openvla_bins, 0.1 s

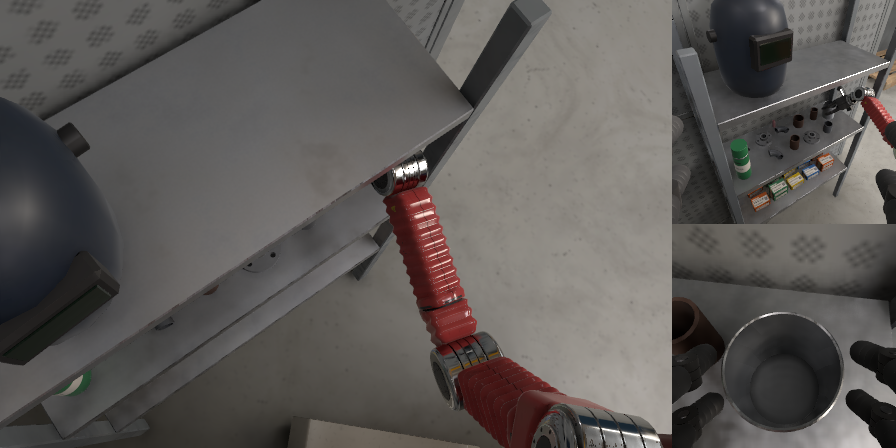R -30 -146 1219, -54 -26 80, 70 -66 26, 86, tips 18 -51 147, 18 51 146, -18 51 146, -18 -51 146. L -209 463 409, -8 -79 61, 99 -2 11, 126, tips 18 74 147, 18 -74 147, -18 -74 147, -18 74 147. Camera 1197, 10 -28 -96

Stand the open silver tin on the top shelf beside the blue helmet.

127 128 129 128 128 128 174 128 128 128 128 128 128 128 128 128 128 128 128 128 128 128 128 128 128 255 128 128 128 128 128 128 128 128 128 128 128 128
